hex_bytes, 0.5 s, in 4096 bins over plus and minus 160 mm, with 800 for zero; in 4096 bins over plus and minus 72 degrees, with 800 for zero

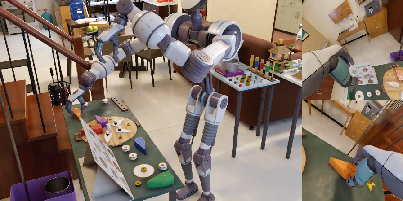R -563 981 1896, 0 100 -1, -93 0 -36, 49, tips 21 22 153, 30 91 155, 6 92 154. L -227 448 1441, 0 100 1, 77 -1 64, 50, tips 22 -23 153, 30 -93 155, 6 -93 154. Camera 1819, -1 43 90, 100 3 0

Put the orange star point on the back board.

8B079A6A58028007BEB968028447F98017D07FC8027DE80580080080080080080092F800800800800800800800800800
